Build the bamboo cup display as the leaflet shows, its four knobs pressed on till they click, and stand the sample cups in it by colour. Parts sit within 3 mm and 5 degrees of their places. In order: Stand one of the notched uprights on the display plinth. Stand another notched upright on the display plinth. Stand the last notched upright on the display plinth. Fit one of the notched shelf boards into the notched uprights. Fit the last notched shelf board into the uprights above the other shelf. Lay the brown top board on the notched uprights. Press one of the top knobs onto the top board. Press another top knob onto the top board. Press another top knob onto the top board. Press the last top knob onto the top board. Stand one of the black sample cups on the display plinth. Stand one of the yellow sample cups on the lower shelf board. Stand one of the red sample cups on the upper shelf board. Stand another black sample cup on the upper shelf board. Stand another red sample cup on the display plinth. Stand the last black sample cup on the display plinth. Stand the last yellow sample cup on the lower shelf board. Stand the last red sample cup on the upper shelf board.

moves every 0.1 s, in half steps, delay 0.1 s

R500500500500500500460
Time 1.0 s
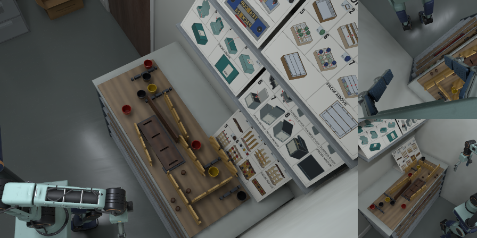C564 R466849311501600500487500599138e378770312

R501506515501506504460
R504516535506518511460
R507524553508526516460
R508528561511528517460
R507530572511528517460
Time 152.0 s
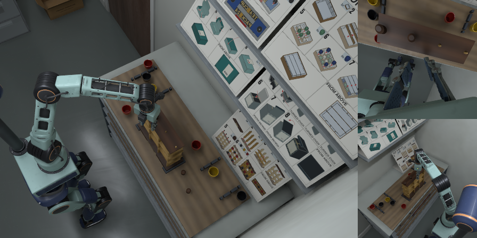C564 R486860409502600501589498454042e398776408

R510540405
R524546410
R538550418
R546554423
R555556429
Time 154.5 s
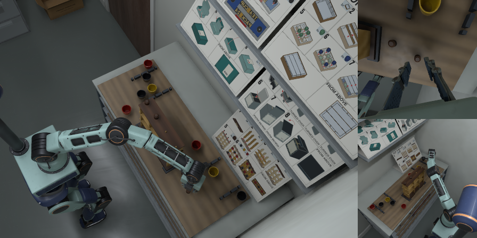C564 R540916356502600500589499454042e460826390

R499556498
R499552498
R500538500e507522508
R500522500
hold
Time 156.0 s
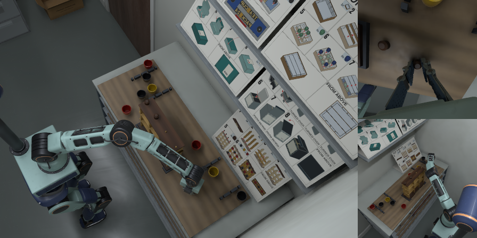C564 R540928356501600500589499454022e462832391

R500448500
R497426503
R496418506
R493408511
R490400514
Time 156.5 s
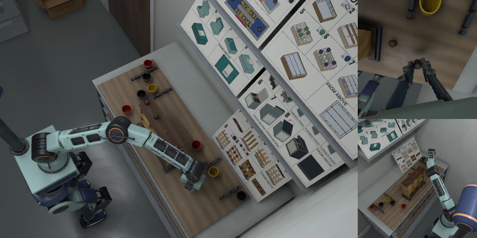C564 R539908358502600499589498454022e458822392

R488398519
R487396522
R484398525
R481402530
R478406538
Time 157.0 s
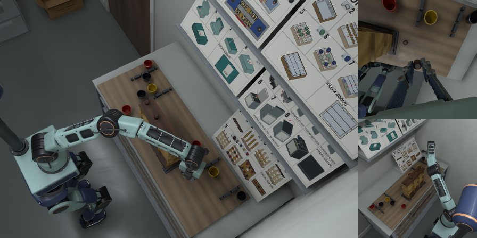C564 R535880364502600499589498454022e450810394

R474408544
R468416552
R463426561e466466534
R458440571e458464543
R453456579
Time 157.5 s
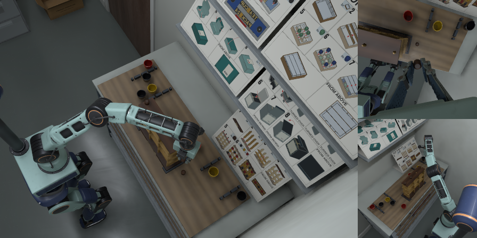C564 R527859378502600500589498454022e442802399

R450474584
R448492590
R447510588
R449520583
R459522568
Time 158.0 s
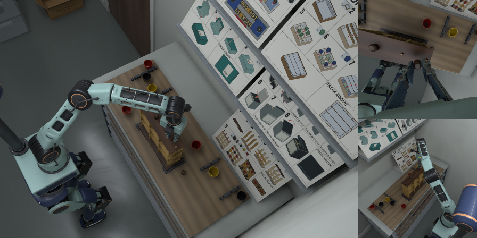C564 R512857404502600499589498454022e423790414

R472518551
R484510527
hold
hold
hold
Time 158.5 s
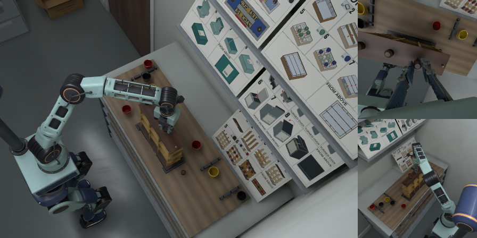C564 R508859411502600500589498454022e419788416

R501512502501500502500
R503524503
R503524503
R501516502
R500514500
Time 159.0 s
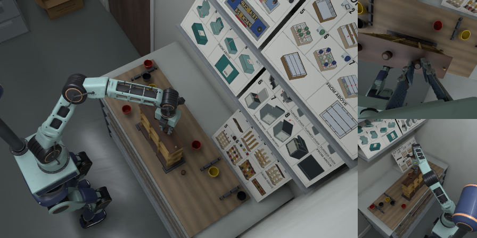C564 R508863411501600500589499454022e420789417

R500514500
R500514500
R500514500
hold
hold
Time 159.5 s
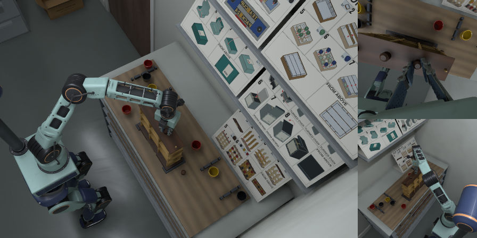C564 R508866411501600500589499454022e420789417

hold
R501504502
R501500502500500500514
R500498500
hold
hold
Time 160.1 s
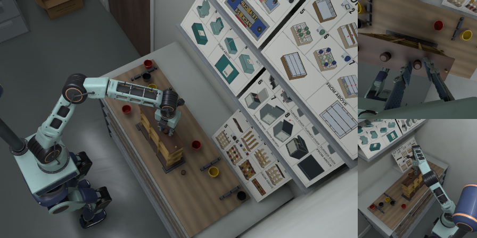C564 R508866411501600500589499454036e420789417

R502496499
R502474499
R499454496500500500506
R491452471506500498500
R484466444509500497500
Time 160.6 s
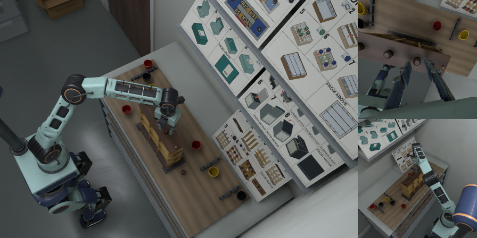C564 R508858409502600501589499454042e419787414

R468484420511500496500e466466459
R459500411511500494500e458464456
R455512406511500494500
R459520406511500496500
R471536409511500496500
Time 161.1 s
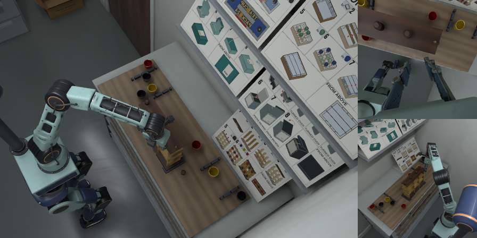C564 R497858385507599512589499454042e409778401

R481550413509500495500
R502566429507500495500
R523580447505500496500
R544590469
R556586490
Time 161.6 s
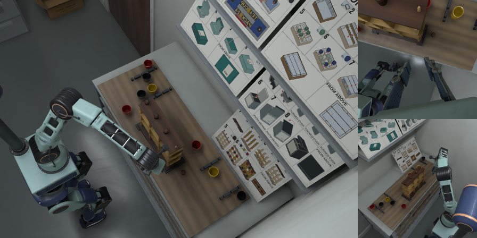C564 R500878367510598519589500454042e420783397

R564582506
R570580517
R572576527
R574574532
R575570536
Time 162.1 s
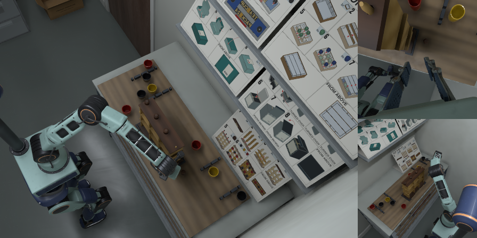C564 R518900371509598519589500455042e440799399

R573564535
R562554535
R546540528
R526518518
R509504507
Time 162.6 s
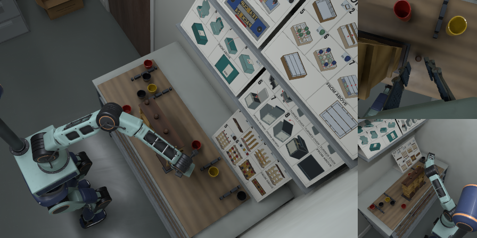C564 R532913378509598519589500454042e450811399

hold
hold
R501500502
hold
R501500502
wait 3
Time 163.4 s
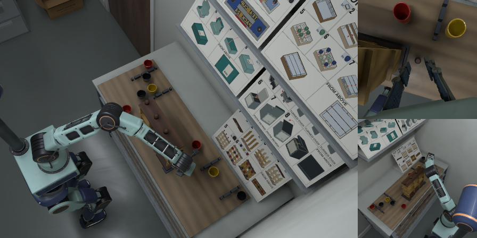C564 R533913379510598519589499454042e450812400

R498520501498500501500e508514510
R498542501
R501554504
R503554501
R503544501
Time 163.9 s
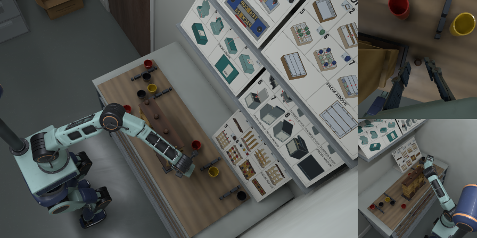C564 R532923379510598518589499454042e453817401

R501530502
R501514502
hold
hold
R500500500500500500470
hold
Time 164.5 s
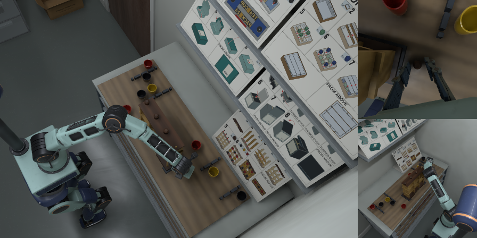C564 R533928380510598518589499454042e455819401

hold
hold
hold
hold
hold
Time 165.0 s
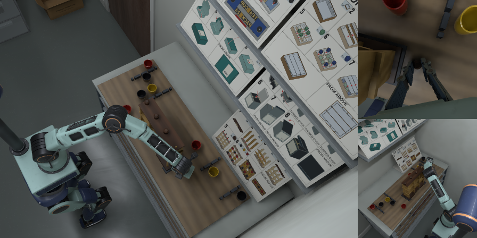C564 R533928380510598518589499454023e455819401

hold
R500474500
R500448500
R498434501
R500434500
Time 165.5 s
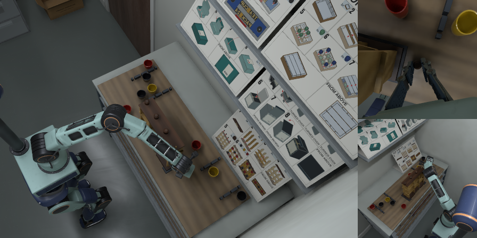C564 R533920380510598518589499454023e452815401

R500434500
R497434497
R481432490
R463434482
R448430474e458450501
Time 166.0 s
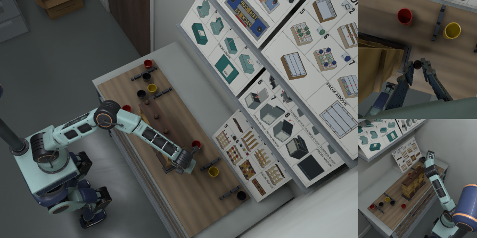C564 R530902378511598518589499454023e445804400

R440426471
R439422473
R444416480
R452410492
R463408505
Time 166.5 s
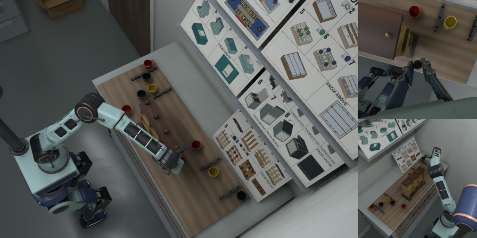C564 R514880372511598518589498454023e429789399

R484410527
R505420549
R529440566
R540462573
R537486565
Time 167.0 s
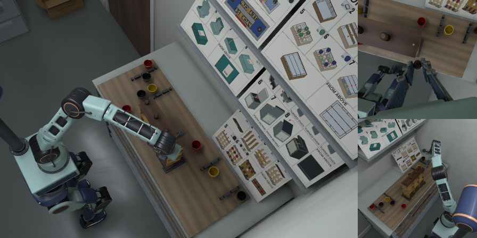C564 R514860381510598517589499454023e424786401

R524504547
R511506524
hold
hold
hold
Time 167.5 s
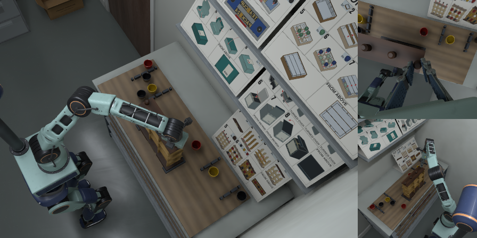C564 R519858392510598518589499454023e427789404

hold
hold
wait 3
R503512501
R505522502
R505522502
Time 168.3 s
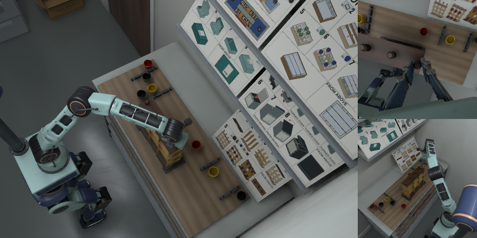C564 R519860392510598518589499454023e428789404

R501518502
R500516500
R500514500
R500514500
R500514500
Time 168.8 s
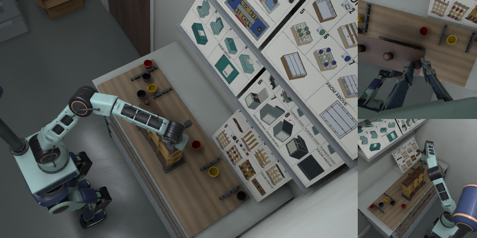C564 R520865392510598518589499454023e428790404

R500510500
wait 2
R501504502
R501500502500500500513
R501498502
hold
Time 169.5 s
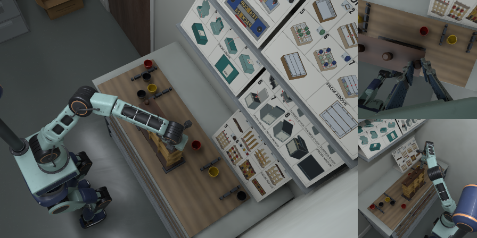C564 R520865392510598518589499454026e428790404

hold
R499496498
R499474498e501500504
R503452497500502500532
R513450495504508494500
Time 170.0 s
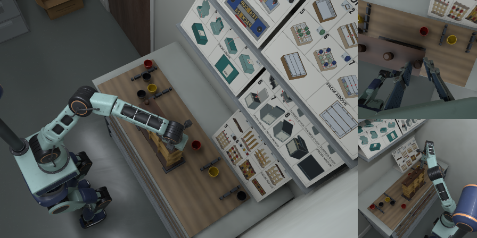C564 R520861392510598518589499454036e428790405

R527460486508516486500
R540478477512520481500
R549496471516522479500
R558514466515524477500
R565526463515526477500
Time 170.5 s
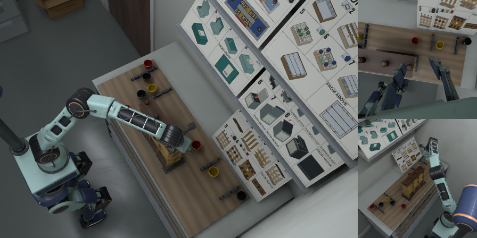C564 R530855386528593525579492439068e428788400

R569536462515526477500
R574546458514526475500
R578554456514524475500
R577560455513524476500
R577562455513524476500
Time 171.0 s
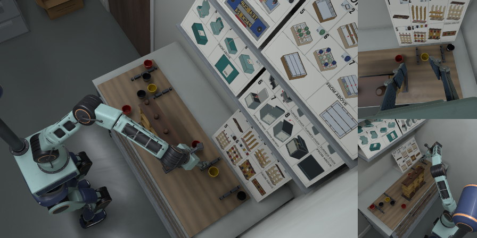C564 R549866375552581527560487421068e437794394

R574564458513524478500
R574568458513524478500e546546479
R575568460511524479500
R573570462511522479500
R572568463513522476500
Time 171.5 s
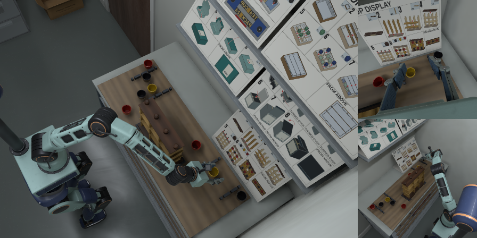C564 R568883364570567523541488410068e447805389

R571570461513524476500
R570570464513524476500e544576475
R568570464514526475500e543586484
R563568468514526475500
R554560474511522479500
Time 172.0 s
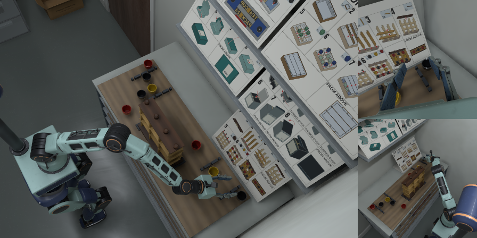C564 R588904353588547512516495401068e461829380

R544550480509518484500
R524528491505512490500
R508510497
R501500502
hold
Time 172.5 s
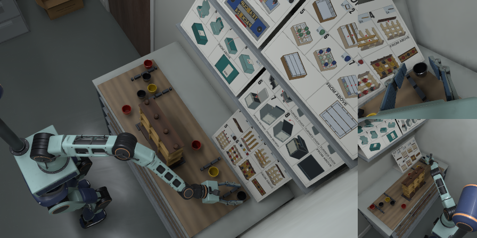C564 R596912349593537504505500400068e464839379

hold
hold
R502518499501500502500
R506536498
R512544498
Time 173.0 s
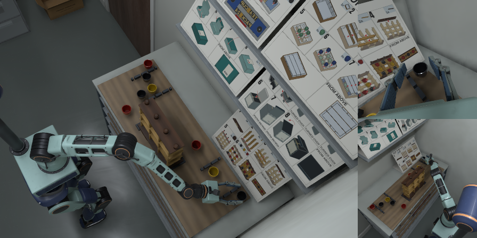C564 R596915349592538504505500400068e465843378

R517542500
R515534501
R509524501
R504512500
hold
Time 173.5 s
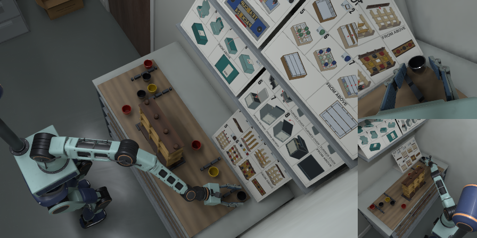C564 R599924349592538504505500400068e466852376

hold
R500500500500500500469
R500500500
hold
hold
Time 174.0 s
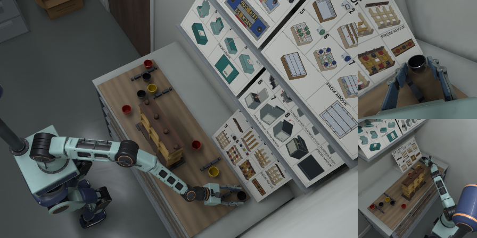C564 R600925349592538504505500400051e466852376

hold
hold
hold
hold
R500472500
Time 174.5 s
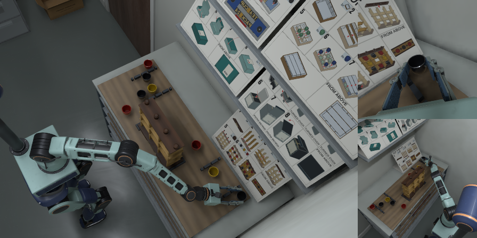C564 R600925349592538504505500400050e466852376

R496448500
R468444499e489430523
R438458495e483418534
R414466498e477412536
R400474501e472414534
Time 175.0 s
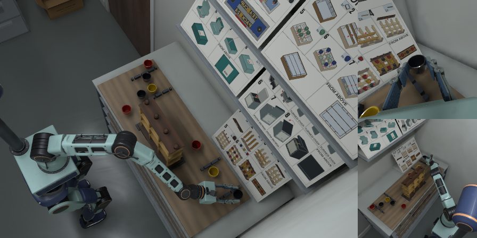C564 R588912349592538504505500400050e462833382

R393480503e469422531
R393484510
R394486513501496502500
R393488516500492500500
R394490520500486500500
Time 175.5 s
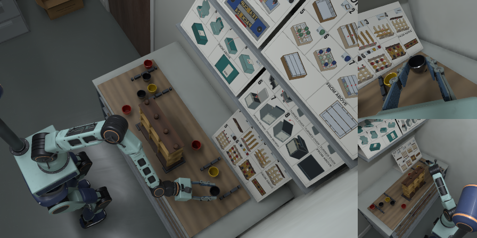C564 R558907351592538506507500400050e453814389

R396492524500482500500
R395494526501482502500
R395496528503482501500e481472494
R395498532502482499500
R394502537500480500500
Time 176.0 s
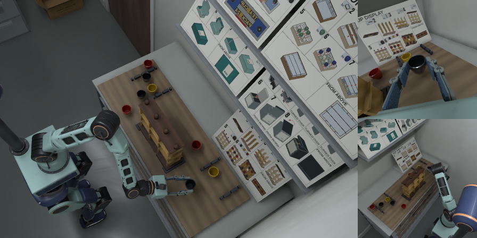C564 R528906359590538520522500402050e447804388

R397504540500480500500
R399506544500480500500
R403512549500478500500
R407518555502476499500e512514493
R418526567502474499500e523528500
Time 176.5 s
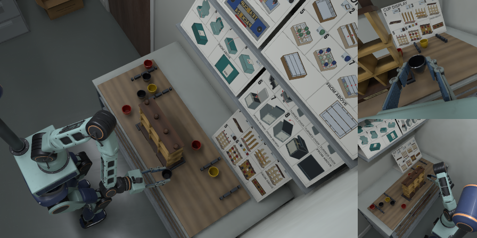C564 R504907370586538534537500407050e444801385

R434534575500472500500e527534505
R462540571500478500500e528538511
R486538561500486500500e524536519
R498524535
R500508511
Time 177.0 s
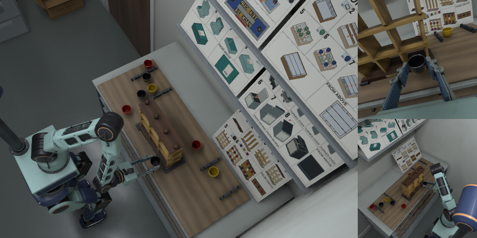C564 R492917388578538549553500415050e451810388

hold
hold
R515502512
R529504521500498500500
R534504524
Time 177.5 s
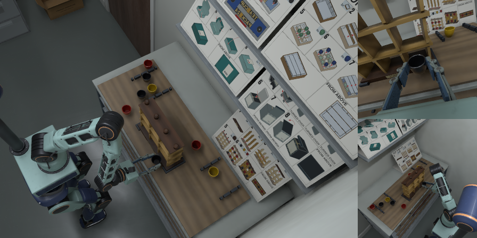C564 R494917390578538550554500416050e451810389

R533504520
R531506521
R526506518
R514506510501500502500
R505508502501500502510
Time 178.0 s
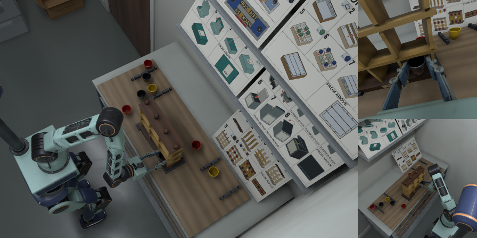C564 R503919395577539550554500416050e451810393

R502506499500500500505
R500502500
hold
R498500501
R489500493
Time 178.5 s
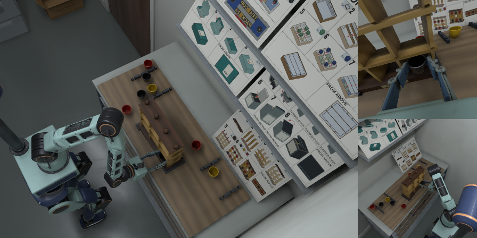C564 R502920395577539550554500416055e451811393

R477500485
R472500481e504506492
R475502484
R486516492
R494528496
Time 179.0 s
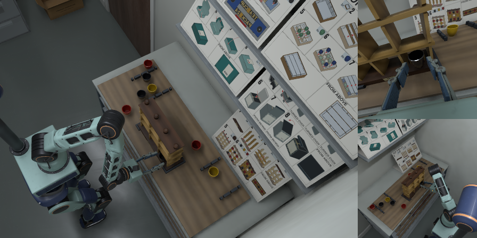C564 R497921391577539550554500416055e453813391

R499522498
hold
hold
R500500500500500500475
hold
hold
